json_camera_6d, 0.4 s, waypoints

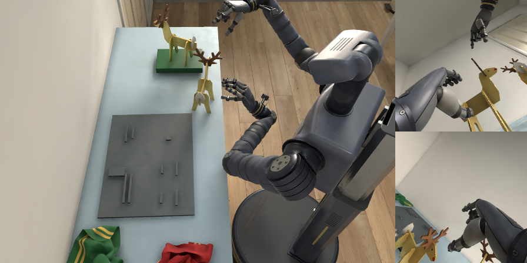R 94 -408 1342, -63 73 24, -54 -19 -82, 62, tips 15 -5 125, 15 100 125, 6 44 74, -10 40 66, -21 39 59. L 111 -172 1401, -97 -19 14, -1 63 78, 76, tips 15 -1 124, 21 -92 126, 4 -92 125, -12 -93 122, -28 -94 107. Base. Camera 1153, 0 -59 -81
{"right": {"position": [0.094, -0.408, 1.342], "rotation": [0.555, 0.652, -0.517, -0.538, -0.194, -0.821], "gripper": 0.062, "thumb": [0.015, -0.005, 0.125], "index": [0.015, 0.100, 0.125], "middle": [0.006, 0.044, 0.074], "ring": [-0.010, 0.040, 0.066], "little": [-0.021, 0.039, 0.059]}, "left": {"position": [0.111, -0.172, 1.401], "rotation": [0.233, -0.753, 0.615, -0.008, 0.631, 0.776], "gripper": 0.076, "thumb": [0.015, -0.001, 0.124], "index": [0.021, -0.092, 0.126], "middle": [0.004, -0.092, 0.125], "ring": [-0.012, -0.093, 0.122], "little": [-0.028, -0.094, 0.107]}, "base": [0.000, 0.000, 0.000]}

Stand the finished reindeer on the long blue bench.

{"right": {"position": [0.094, -0.408, 1.342], "rotation": [0.555, 0.651, -0.518, -0.537, -0.195, -0.820], "gripper": 0.062, "thumb": [0.015, -0.005, 0.125], "index": [0.015, 0.100, 0.125], "middle": [0.006, 0.044, 0.074], "ring": [-0.010, 0.040, 0.066], "little": [-0.022, 0.039, 0.058]}, "left": {"position": [0.116, -0.175, 1.396], "rotation": [0.233, -0.754, 0.615, -0.010, 0.630, 0.776], "gripper": 0.076, "thumb": [0.015, -0.001, 0.124], "index": [0.020, -0.092, 0.126], "middle": [0.004, -0.092, 0.125], "ring": [-0.012, -0.093, 0.122], "little": [-0.028, -0.094, 0.107]}, "base": [0.000, 0.000, 0.000]}
